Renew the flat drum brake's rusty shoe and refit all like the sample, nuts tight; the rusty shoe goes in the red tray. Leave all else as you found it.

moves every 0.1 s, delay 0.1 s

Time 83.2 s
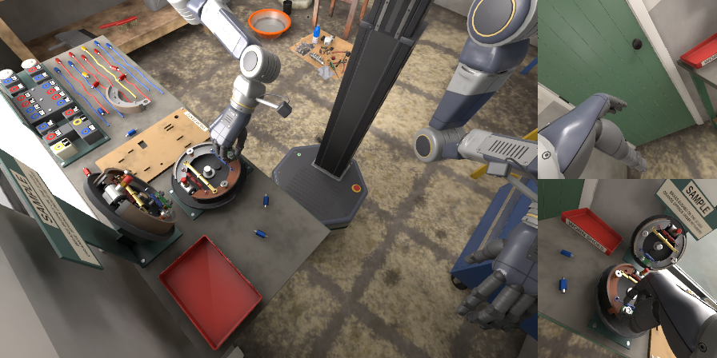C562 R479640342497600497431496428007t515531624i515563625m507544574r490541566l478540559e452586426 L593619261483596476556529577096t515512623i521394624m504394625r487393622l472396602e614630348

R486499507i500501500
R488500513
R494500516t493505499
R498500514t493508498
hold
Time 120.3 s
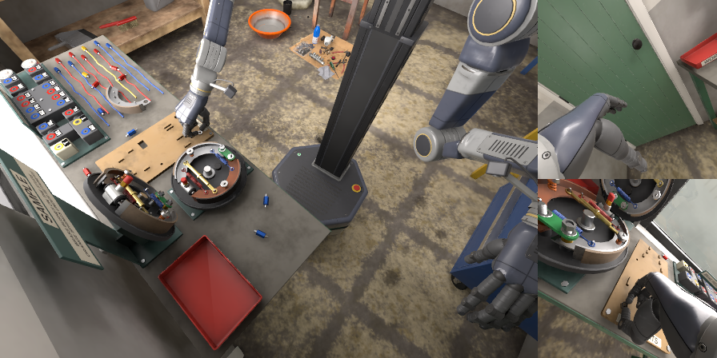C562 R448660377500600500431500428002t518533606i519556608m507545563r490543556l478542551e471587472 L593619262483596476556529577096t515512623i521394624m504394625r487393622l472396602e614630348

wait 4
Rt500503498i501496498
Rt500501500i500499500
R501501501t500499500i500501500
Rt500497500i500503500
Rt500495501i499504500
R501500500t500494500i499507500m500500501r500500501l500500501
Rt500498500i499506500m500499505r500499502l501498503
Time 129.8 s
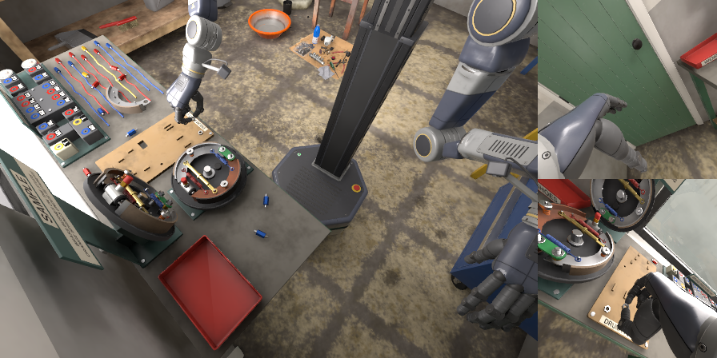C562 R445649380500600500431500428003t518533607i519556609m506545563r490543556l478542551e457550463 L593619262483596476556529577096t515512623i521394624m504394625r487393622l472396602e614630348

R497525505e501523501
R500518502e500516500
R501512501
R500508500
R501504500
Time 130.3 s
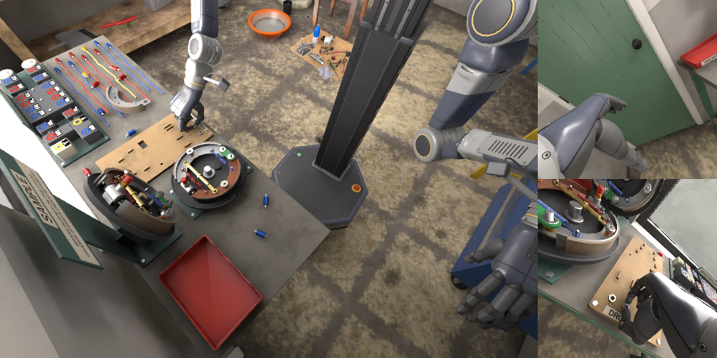C562 R443660382500600500431500428003t517533607i519556609m506545563r490543556l478542551e458561465 L593619262483596476556529577096t515512623i521394624m504394625r487393622l472396602e614630348

R501502501
R501502501
hold
hold
R500500501
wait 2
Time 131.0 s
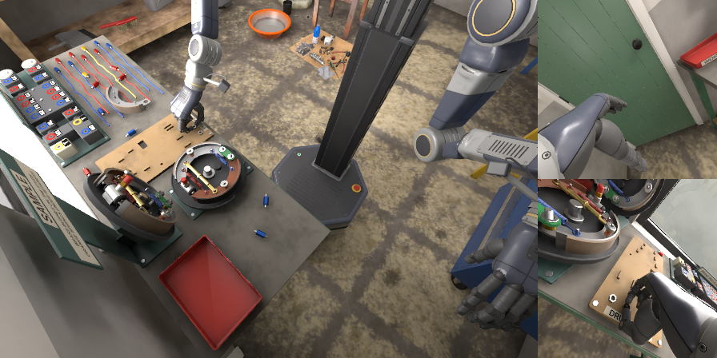C562 R443660382500600500431500428003t517533607i519556609m506545563r490543556l478542551e458562465 L593619262483596476556529577096t515512623i521394624m504394625r487393622l472396602e614630348

hold
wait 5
Re506511507
Re513522515
R501499501e518529517
Re519529516
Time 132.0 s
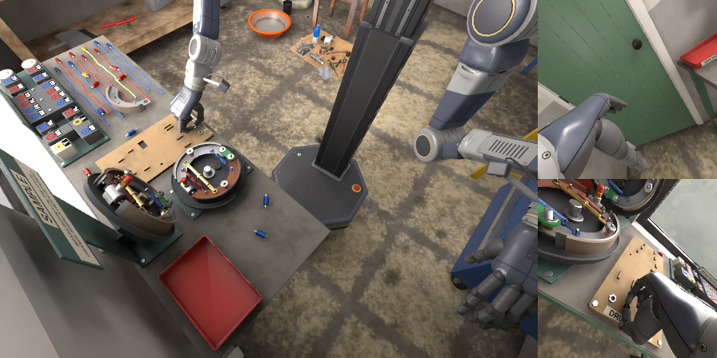C562 R443660382500600500431500428003t517533607i519556609m506545563r490543556l478542551e461567468 L593619262483596476556529577096t515512623i521394624m504394625r487393622l472396602e614630348

Re521531513
Rt501504498i501492496e523533511
R501500500t500502498i500496498
R501502501t500499500i500501500
Rt500498500i500502500
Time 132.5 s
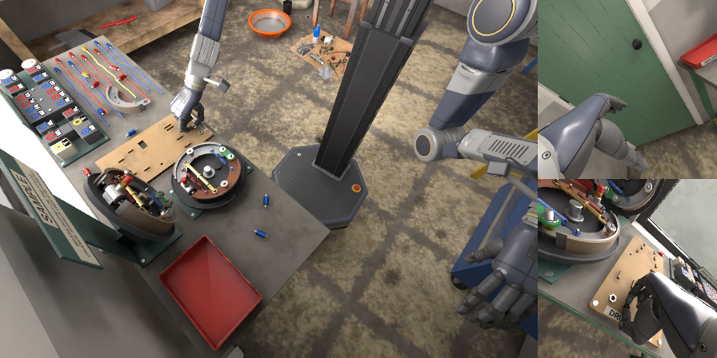C562 R443660382500600500431500428003t517533607i518557609m506545563r490543556l478542551e471581475 L593619262483596476556530577096t515512623i521394624m504394625r487393622l472396602e614630348

Rt500496501i500503500
Rt500495501i500504500
Rt500497500i500505500m500500501r500499501l500500501
Rt500501499i499504499m500499505r500498504l501498503
Rt501503499m500500506l500499503
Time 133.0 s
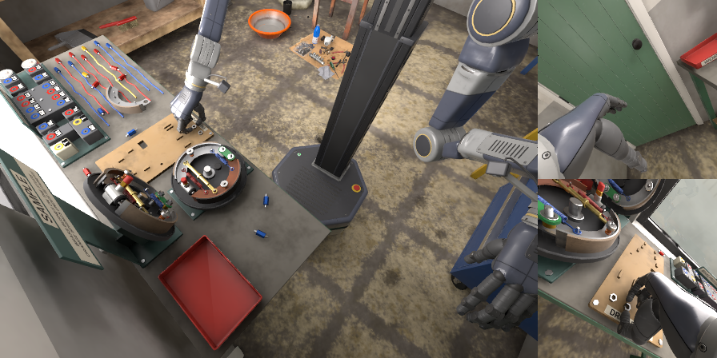C562 R443661382500600500431500428010t517528607i519562609m506545563r490542556l478542552e471582475 L593619262483596476556529577096t515512623i521394624m504394625r487393622l472396602e614630348

Rm500500506r500499507l501498505
Rm500500506r500499505l500499503
R501494500m500500502r500499504l500500502
R501487500i500499500m500500502r500500502l500500502
R502479499m500500502r500500502
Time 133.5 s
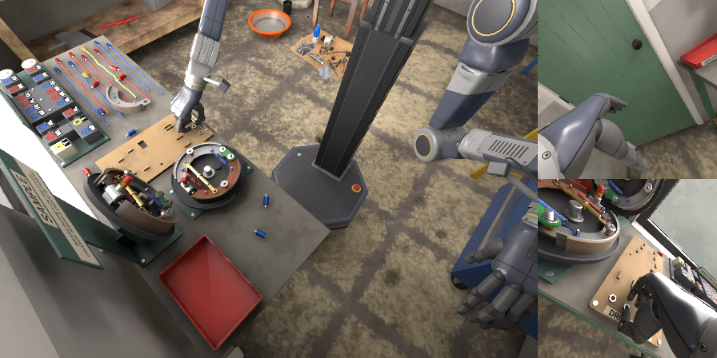C562 R443659382500600500431500428008t517531606i518564608m506544571r490540564l478540557e471581475 L593619262483596476556529577096t515512623i521394624m504394625r487393622l472396602e614630348

R503472497m500499503
R508466492m500500502l501500501e490480497
R515464485m500500501l501500501
R517471482500494500500
R515482483500487500500
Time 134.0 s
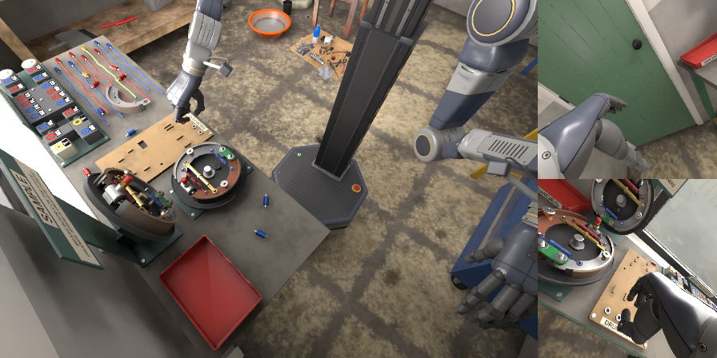C562 R448643377500600500432500427007t517531606i518563608m506544574r490540566l479539559e467573474 L593619262483596476556529577096t515512623i521394624m504394625r487393622l472396602e614630348

R515490483500483500500
R517493481500482500500
R519495478500482500500e486492483
R522497475500482500500
R524499473500482500500
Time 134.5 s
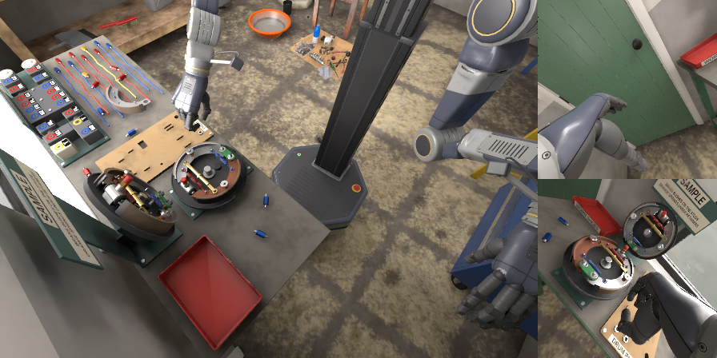C562 R457638366500600500458500409007t517531606i518563608m506544574r490540566l479539559e459565466 L593619262483596476556530577096t515512623i521394624m504394625r487393622l472396602e614630348

R524500473500482500500
R521500477499482500500
R516501483499484500500
R513503486500488500500e491493478
R513507486500493500500e493504479
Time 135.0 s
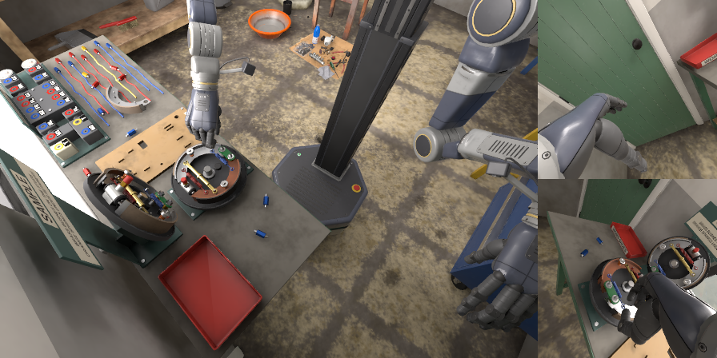C562 R468639354500600500489500401007t518531606i518563608m506544574r490540566l479539559e452561452 L593619262483596476556529577096t515512623i521394624m504394625r487393622l472396602e614630348

R511510489e496512485
R507511494
R502509498
R501506500
R501505501
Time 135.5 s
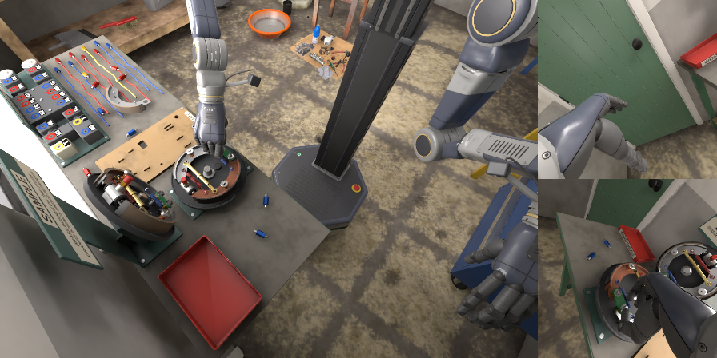C562 R471644349500600500493500400007t518531606i518563608m506544574r490540566l479539559e450566446 L593619262483596476556529577096t515512623i521394624m504394625r487393622l472396602e614630348

R501505501
hold
R500501501
R500500501500499500500
hold
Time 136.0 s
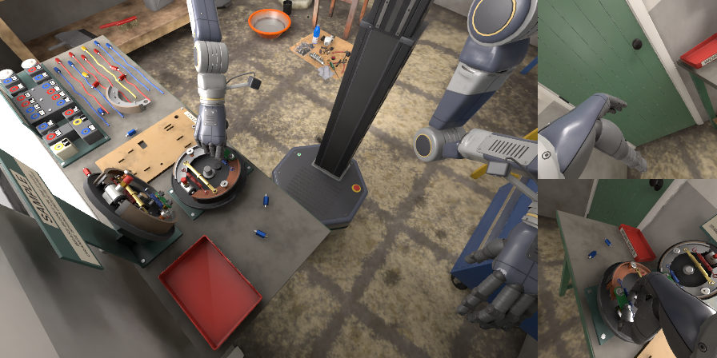C562 R472646349500600500493500400007t518532606i518563608m506544574r490540566l479539559e450568446 L593619262483596476556529577096t515512623i521394624m504394625r487393622l472396602e614630348

Rt500499501
hold
hold
R501500501
R502500501t500498501
hold
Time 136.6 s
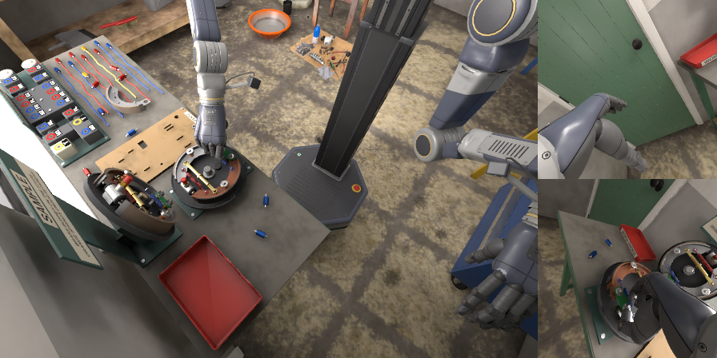C562 R472646349500600500494500400007t517532606i518563608m506544574r490540566l479539559e450567446 L593619262483596476556529577096t515512623i521394624m504394625r487393622l472396602e614630348

hold
hold
hold
Rt500504500i501495500
hold
